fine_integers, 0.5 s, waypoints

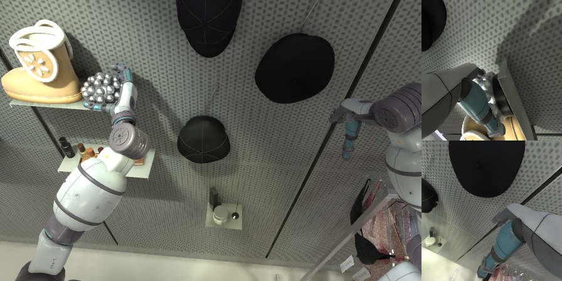R 491 -211 1878, 2 0 -100, 100 0 2, 119, tips 21 -14 152, 30 130 154, 6 130 155. L 583 524 1920, 45 89 -3, -85 42 -31, 119, tips 21 11 151, 30 -132 151, 6 -134 151. Camera -87 141 2473, 66 4 -75, 8 -100 2
49086,-21095,187825,22068,22086,226,11900,2127,-1359,15191,2995,12957,15361,574,13025,15452,58311,52448,191998,-10645,12454,6053,11900,2129,1075,15101,2991,-13175,15139,584,-13359,15150

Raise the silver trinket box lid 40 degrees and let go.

49197,-21196,187763,22081,22085,223,11900,2124,-1352,15192,2996,12954,15362,572,13023,15453,58444,52349,191977,-10654,12461,6067,11900,2137,1768,14931,2984,-13260,15182,588,-12992,15364
